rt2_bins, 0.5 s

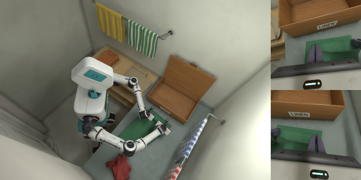R 668 -108 876, 39 42 -82, 73 -69 -1, 7. L 540 14 876, 39 42 -82, 73 -69 0, 4. Base. Camera 319 -586 2303, 4 51 -86, 100 0 5

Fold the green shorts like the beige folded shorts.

0 126 126 131 127 130 127 239 126 126 130 126 130 127 255 128 128 128
